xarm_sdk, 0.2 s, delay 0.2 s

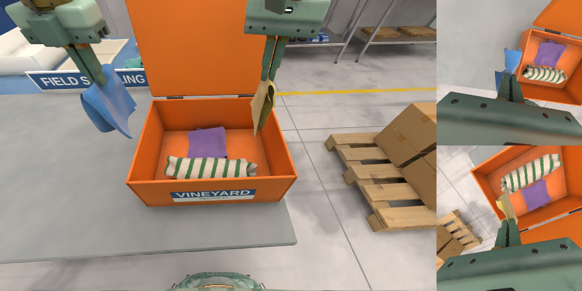R 483 -99 291, 0 0 -100, 17 98 0, 3. L 482 244 280, 0 -1 -100, 0 -100 1, 3. Base. Head 0 52. Camera 162 0 467, 62 0 -78, 0 -100 0
right.set_servo_cartesian([483.4, -98.6, 290.7, 179.8, 0.0, 170.1])
right.set_gripper_position(23)
left.set_servo_cartesian([482.0, 243.6, 280.2, 179.5, -0.2, 0.3])
left.set_gripper_position(26)
base.move(0.0, 0.0, 0.0)
head.move(0.0, 51.5)

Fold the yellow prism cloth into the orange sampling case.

right.set_servo_cartesian([483.6, -98.8, 290.4, 179.8, 0.0, 170.0])
right.set_gripper_position(13)
left.set_gripper_position(41)
base.move(0.0, -0.2, 0.0)
